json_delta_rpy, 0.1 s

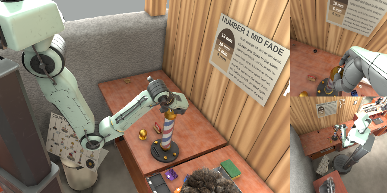R 472 -289 1067, 19 24 -95, 77 -63 0, 18, tips 22 30 129, 23 82 130, 8 52 89, -13 49 80. Base. Camera -323 -575 1836, 68 37 -64, 51 -86 5

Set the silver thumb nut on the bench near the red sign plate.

{"arm": {"position": {"x": 7.4, "y": 7.9, "z": 12.8}, "rotation": {"roll": -0.5, "pitch": 0.1, "yaw": 0.5}, "grip": 0.10, "thumb": {"thumb_x": 0.3, "thumb_y": 2.2, "thumb_z": -1.2}, "index": {"index_x": -0.1, "index_y": -0.9, "index_z": -0.6}}}
